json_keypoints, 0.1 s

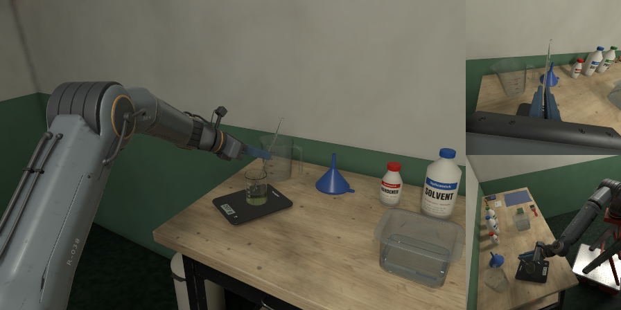R 547 741 169, 85 26 -46, 30 -95 0, 5. Camera 304 -245 619, 13 91 -40, 98 -17 -6
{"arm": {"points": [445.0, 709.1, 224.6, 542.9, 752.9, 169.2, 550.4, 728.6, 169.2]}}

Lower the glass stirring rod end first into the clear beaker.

{"arm": {"points": [440.3, 708.0, 204.8, 538.7, 749.3, 149.0, 544.8, 729.8, 149.0]}}
